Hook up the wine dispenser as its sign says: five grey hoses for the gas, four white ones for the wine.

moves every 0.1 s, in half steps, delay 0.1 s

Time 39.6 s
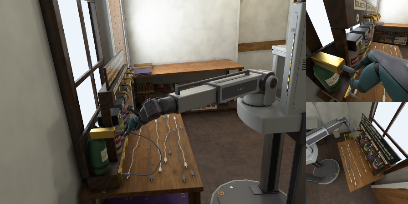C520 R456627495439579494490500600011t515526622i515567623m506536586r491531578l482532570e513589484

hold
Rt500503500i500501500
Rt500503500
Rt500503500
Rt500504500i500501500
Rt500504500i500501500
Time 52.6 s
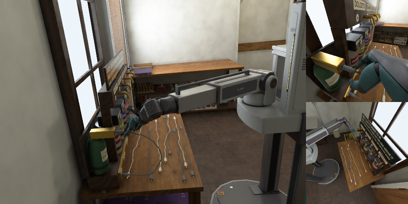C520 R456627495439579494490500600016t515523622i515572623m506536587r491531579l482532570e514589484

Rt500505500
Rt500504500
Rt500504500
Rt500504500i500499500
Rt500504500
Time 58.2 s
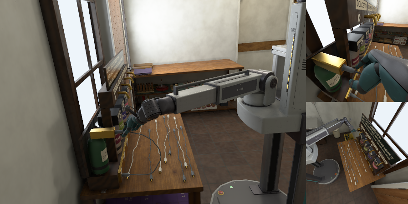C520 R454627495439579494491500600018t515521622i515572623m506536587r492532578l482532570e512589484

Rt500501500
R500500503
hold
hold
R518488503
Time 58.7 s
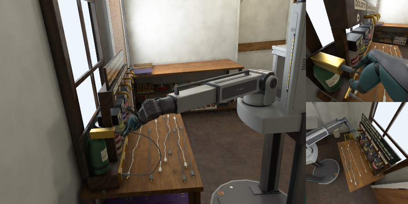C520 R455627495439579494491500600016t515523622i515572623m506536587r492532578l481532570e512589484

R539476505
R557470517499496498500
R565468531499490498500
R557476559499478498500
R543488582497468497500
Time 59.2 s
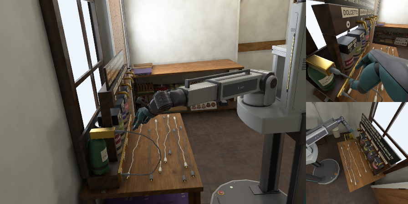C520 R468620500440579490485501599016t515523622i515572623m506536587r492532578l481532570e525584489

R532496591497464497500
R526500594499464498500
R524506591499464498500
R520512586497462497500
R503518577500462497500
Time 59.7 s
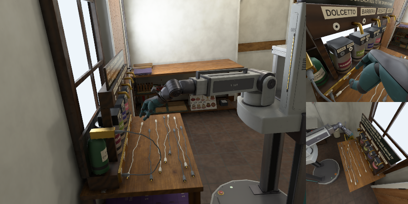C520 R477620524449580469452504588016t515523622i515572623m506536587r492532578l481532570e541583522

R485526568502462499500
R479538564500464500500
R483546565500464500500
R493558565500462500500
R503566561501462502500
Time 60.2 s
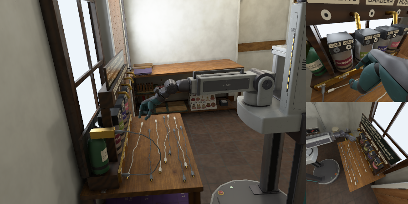C520 R475630542463580452424504565016t515523622i515572623m506536587r492532578l481532570e541589549

R515574556501462502500
R525580553501462502500
R536584548501462502500
R545586543501462502500
R554584535500464503500
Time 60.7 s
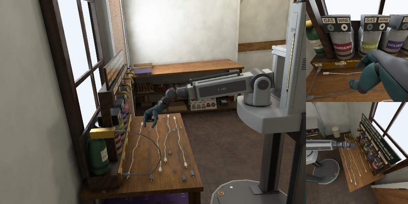C520 R482652557481580443406502534016t515523622i515572623m506536587r492532578l481532570e543607573

R560580530500464503500t500501500i500499500
R566576524500462503500t500505500i500496500
R569572522500462503500
R558570521500464503500t500504500i500495500
R540566521501468502500t500503499i500496499
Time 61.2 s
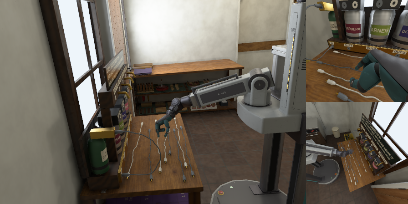C520 R501673564498579438400498501011t515527622i515569623m506536587r492532578l481532570e551626589

R523554520500474500500t501512497i502487498m500499497r500499497l501500498
R513540515500482500500t500501500i500499500m501500500r500499500l501500500
R505522509502490499500t501507498i501493499m500500499r500499499l501500499
R500506503502496499500t499495502i499506501m500501502r500500501l500501502
hold
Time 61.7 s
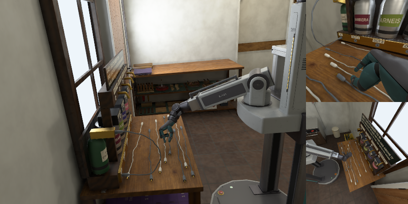C520 R506684568508579439401497483000t516534620i516560622m506536586r492531577l482532569e550637597

hold
hold
hold
R499500498
hold
hold
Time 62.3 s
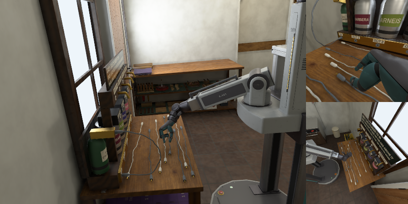C520 R506684567508579439401497483007t515529622i515566623m506537587r492531578l481533571e550637597

hold
R503512482
R507526462500502500500
R509538452
R510544451500502500500
R506544468
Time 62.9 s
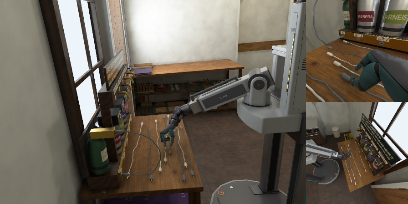C520 R508689560507579439401497484007t515529622i515566623m506537587r492531578l481533571e551641591

R502538485
R499522496
R500508500
hold
R499506498
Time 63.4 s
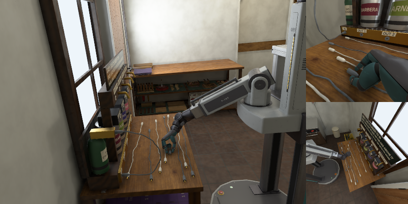C520 R509696556507579439401497485006t518531622i515566623m506537587r492531578l481533571e552647587

Rt497500501i500498500
R499506498t497504500i500495499
R499508498
R499510498t497504500
Rt496499500i499505501
R497510497t496504499i500498500m500499499r500500498l501500499
Rt497511496i502489498m500498496r500499496l501499496
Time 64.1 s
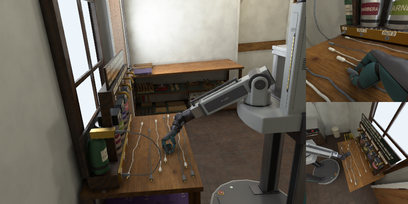C520 R509697556507579439401497485001t519534622i516563622m506537587r492531578l481533571e552647587

Rt498517493i503484495l502499496
R499508498m500498496r500499496l502499496
Rt497519493i502482494m501498496r500499496l502500496
Rt497518494m501498496r500499496l501499496
R499504498m500499496r500499496l501499496
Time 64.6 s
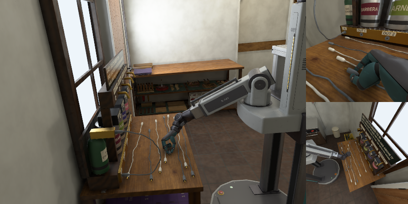C520 R509697556507579439401497485000t519536620i516561622m506534582r492530574l483531565e552647587

R498488501t498517494m500499496r500499496l501499496
R497466500500502500500i503481494m500499496r500499496l501500496
R493444504500508500500t501514495i503483495m500499496r500499496
R484434509500516500500t502508498i502489498m500499496r500499496l500500498
R469452514502526499500i501491498m500499496r500500496l500500498
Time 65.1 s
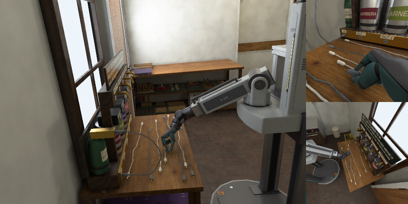C520 R508690556505579439401497487000t515536621i516561622m507532576r492529568l484531559e553641587

R456474517502534499500m500500497
R449482518502536499500t502512496i501490498m500500497r500500497
R448484519503536500500t502515494i502488497m500501498r500500497
R452482518503536500500t503517493i502487496m500501498
R456482517502538499500t503518492i502485495
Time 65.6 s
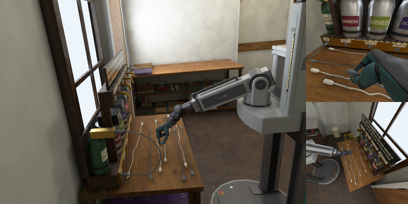C520 R496681561488580441401498517000t516535622i516560622m507532571r492528565l483530556e552633582

R459486514502538499500t503519492i503482495
R464490513503538500500
R470492511503538500500i503481494
R475494511502536499500i503483495
R482498510502536499500
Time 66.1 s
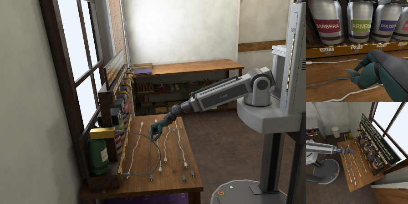C520 R486677565470581450414499550000t517536622i516561622m507533570r492528564l483530556e549629574

R487502509502538499500
R488508511502538499500t503518493i502481494
R486512512500538497500
R478520514500538497500
R469528516502538499500
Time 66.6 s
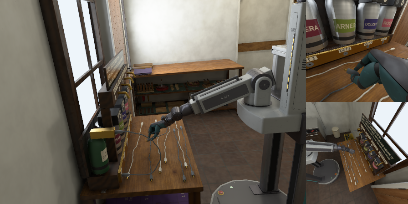C520 R481678567456582463436500577000t517536622i517561622m507533570r492528564l483530556e546629565

R465532515502538499500
R465530515502538499500
R464530513500536497500t504518492
R458528510500532497500t504516493i501484495
R448520508500524500500t504518492i502482494
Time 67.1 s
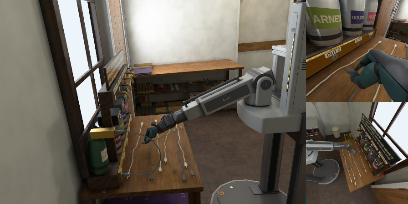C520 R472686572448583481466500594000t518536622i517561622m507533570r492528564l483530556e533636557

R444512506500514500500t502515494i501485495
R447506504t501508497i501491498
R459502501500502500500t499506498i500492498
R476500500500502500500i501492498
Ri501491498
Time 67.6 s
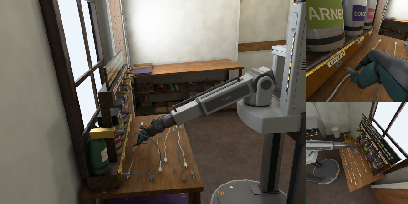C520 R458689573446583488478500598000t520537621i516563622m507533570r492528564l483530556e517640554

hold
hold
hold
hold
R493500501500502503500
R487498501500504506500
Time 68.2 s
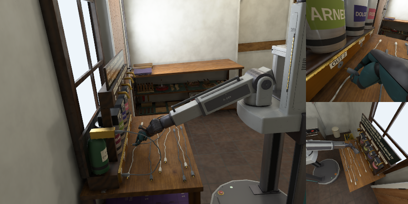C520 R457689573446583488479500598000t519536622i516562622m507533570r492528564l483530556e516640554

R484498500499504508500
R487498501499504508500
R492500499
hold
hold
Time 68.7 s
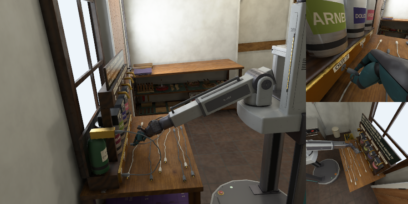C520 R454689573441580490481499598000t519536622i516562622m507533570r492528564l483530556e515641552

R500500503
hold
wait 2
R500500503
hold
hold
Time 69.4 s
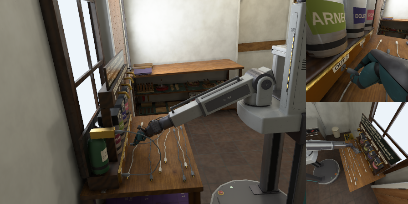C520 R454689573441580490481499598000t519536622i516562622m507533570r492528564l483530556e515641553

hold
R499500498
R497498497
R493498498
R490500501
R490500501
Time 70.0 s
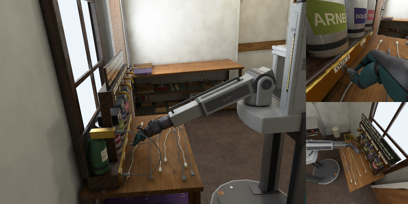C520 R453689572441580490481499598000t519536622i516562622m507533570r492528564l483530556e514641552

R491500502
hold
hold
R497500500t501509497i501489497r499501499
Rt501507498i501491498
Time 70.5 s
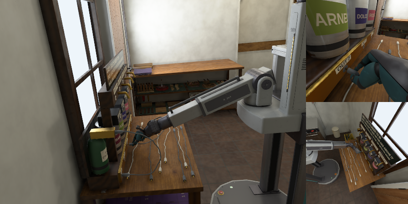C520 R452689573441580490482499598000t518536622i516562622m507533570r492528564l483530556e513641552

Rt502511496i502488497m500500501l500501501
Rt502518493i503481494l501500502
Rt503523490i504475492
R497500500t503525488i505472490l501500501
Rt503527486i505469488m500500499
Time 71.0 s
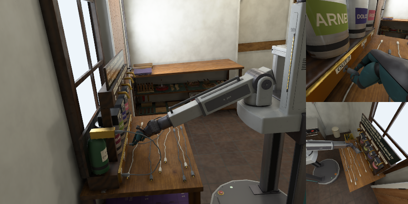C520 R452688573441580490482499598000t519537622i518561622m507533571r492529565l483531557e513641552

Rt502528485
R496502498t503529485i505472489
R493502498t503530484i505473489
R487502498
R485502498
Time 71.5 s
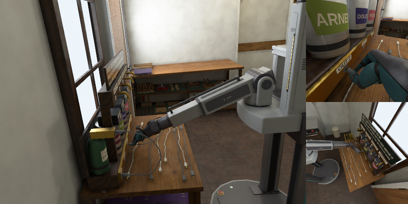C520 R452688572441580490482499598000t519536622i516559622m507533570r492529565l483531557e512641552

R483502496
hold
hold
hold
R493502501t501515494i502485496r500500499
R496502501t501500500i500499500r500500499l500500499
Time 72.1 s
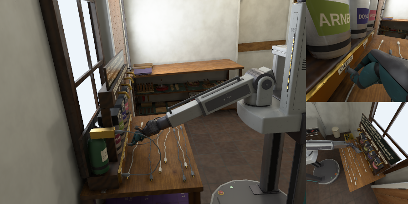C520 R451688572441580490482499598000t519536622i516560622m507533570r492529565l483531557e511641552

R498504501500500500500t500499500i500501500r499500500l499500500
R500504503i500501500r499500500l500500501
R501502502t500500499i500501500r500500501l501500501
R504500502500502500500i500501500r501500500l501500500
R508502501498506501500t499496500i499504501m500500501l501500501
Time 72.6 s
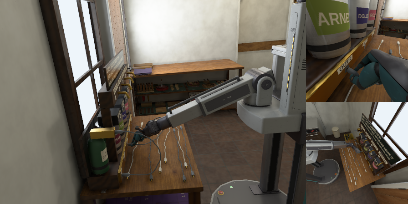C520 R451689572441580490482499598000t519534622i516563622m507533570r492529565l483531557e511641552

R514504498498508501500t498491500i499508501m500502505r500501504l500500506
R519504497500508503500t497491500m500501510r499501506l500500505
R516504497498510504500t497495500i500503500m499502512l500501509
R509504498m500501507r500501503l500501504
R503502500m500502504r500501503l500500506
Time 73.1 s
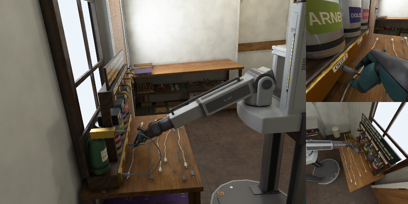C520 R455689572438578494490500599011t516525622i515569623m506534581r492530571l482531563e514642550

Rm500501503r500501503l500500505
Rm500501504
Rr500501503
Rl500501502
R498502501t500501500i500501500m500501501r500500502l500502502
Rt499504500i500498500
hold
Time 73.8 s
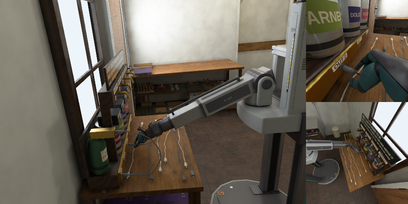C520 R455690572438579494490500599012t516526622i515569623m507536586r492532578l482532570e515642549

Rt500504500
Rt500504500i500497500
hold
Rt500503501i500497500
Rt500503500i501496499
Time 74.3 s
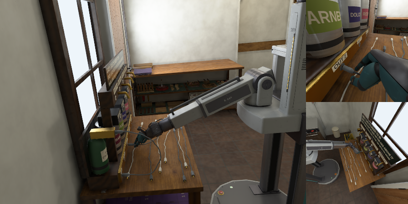C520 R455690572438579494490500599004t515532622i515565623m507537586r492532578l482533570e515643549

Rt500504500i501496499
Rt500505500
Ri500503501
Rt500504500i499505501
Rt500504500i499503501
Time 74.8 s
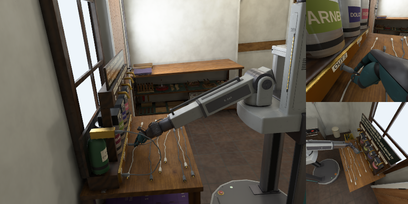C520 R455690572438579494490500599000t515537622i516563622m507537586r492532578l482533570e514643549

Rt500505500i500498500
Ri500496499
Rt500505499i501495499
Rt499504499
Ri499503500
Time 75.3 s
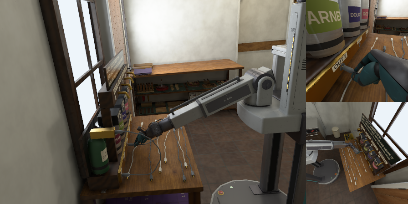C520 R455690572438579494490500599000t516541623i516561622m507537587r492532578l482533570e515643549

Rt499505500
Rt500506499i499508501
Ri499508501
Rt500507497i500502501
Rt501518491i502487497m500498497r500499497l501499498
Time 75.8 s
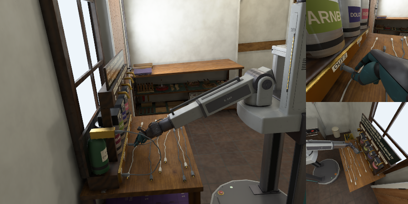C520 R455690572438579494490500599000t516541623i515569623m507538587r492532578l482533570e515643549

Rt503527485i504474493m500498496r500499496l501499496
Rt503529483i504474491m500498496r500499496l502499496
Rt501519490i502486496m500498496r500499496l502500496
Rt500511495i501496499m500498496r500499496l502500496
Rm500498496r500499496l501499496
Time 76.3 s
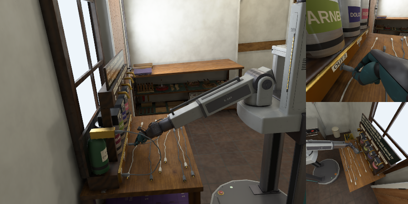C520 R455690572438579494490500599000t516546621i516561622m506538584r492530574l483532565e515643549

Rm500498496r500499496l501499496
Rm500498496r500499496l500499496
Ri501493498m500498496r500499496
R497500500t500512494i501492498m501499496r500499496l500500497
R495500497m501499496r500499496
R492498497t501514494i502490498m501499496r500500496
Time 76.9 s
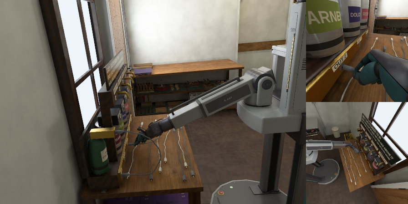C520 R455690572439579494490500600000t516547620i516563622m506537581r492528567l483530558e514643549

R486498496t501516492i502487497m500499496
R480500496t502519490i503483495m500499496
R476502497t503521488i503479493r500501498
R473502497t504523487i504476492
Rt505523487
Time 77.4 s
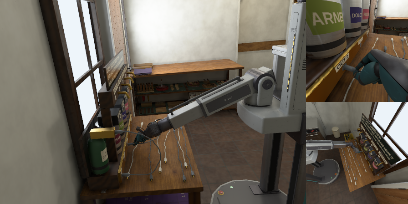C520 R453689571439579494491500600000t514549619i515564622m506538579r492529565l483531557e512642548

R483502499r499500498
hold
hold
R489502502500498500500t505522487m501499498
R494502505t504512493i503483495m500498500r500500502l500500502
R497504508500500500500t502492500i501496499m500498503r500501507l500500505
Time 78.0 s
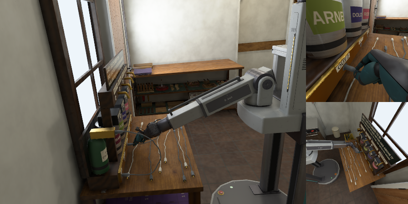C520 R453690571439579494491500600000t514549619i515564622m506538579r492529564l483531557e512643548

R499504508t501478503i499506501m500498506r499502512l500500510
R500502506t501476502i499509501l500502511
R503500503t500480502i499510501m500500504
R506500500t500492500i500504500r500501503l500502505
R507502502m500500501
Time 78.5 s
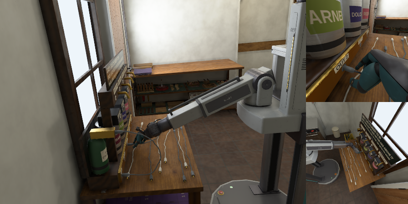C520 R453690572439579494491500600015t515524622i515571623m506537585r491531577l482532568e512643549

Rt500501500i500499500m500500501
R501500502
Rl500500501
hold
R501498502
R517490501
